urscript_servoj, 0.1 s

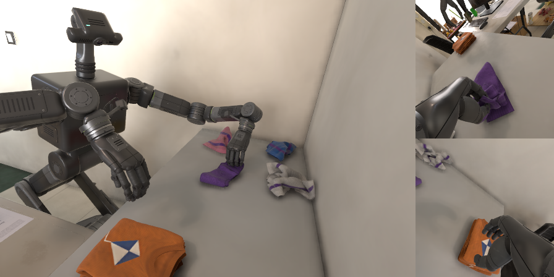R joints 125 63 -100 123 -104 74 -121, 478 -230 963, 0 0 -100, 100 8 0, 50, tips 15 14 124, 21 79 125, 4 79 125, -12 79 122, -28 81 110. L joints 76 35 -44 63 91 -99 -71, 579 243 847, 0 5 -100, 8 100 5, 0, tips 16 -43 122, 21 -58 125, 4 -56 124, -12 -53 122, -28 -56 110. Torso joints 188. Base. Camera 827 -562 1304, -38 83 -40, 89 45 9
servoj([2.1796, 1.0939, -1.7499, 2.1511, -1.8167, 1.2875, -2.1147]) # right
rq_move(123) # right
set_thumb([0.015, 0.014, 0.124]) # right
set_index([0.021, 0.079, 0.125]) # right
set_middle([0.004, 0.079, 0.125]) # right
set_ring([-0.012, 0.079, 0.122]) # right
set_little([-0.028, 0.081, 0.110]) # right
servoj([1.3247, 0.6040, -0.7662, 1.1068, 1.5870, -1.7273, -1.2384]) # left
rq_move(255) # left
set_thumb([0.016, -0.043, 0.122]) # left
set_index([0.021, -0.058, 0.125]) # left
set_middle([0.004, -0.056, 0.124]) # left
set_ring([-0.012, -0.053, 0.122]) # left
set_little([-0.028, -0.056, 0.110]) # left
set_torso([0.188])
set_base([0.000, 0.000, 0.0000])

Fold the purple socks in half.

set_thumb([0.015, 0.014, 0.125]) # right
set_little([-0.028, 0.082, 0.110]) # right
servoj([1.3320, 0.5974, -0.7739, 1.1224, 1.5754, -1.7301, -1.2159]) # left
set_thumb([0.016, -0.052, 0.118]) # left
set_index([0.021, -0.050, 0.122]) # left
set_middle([0.004, -0.054, 0.123]) # left
set_base([0.000, 0.000, 0.0001])
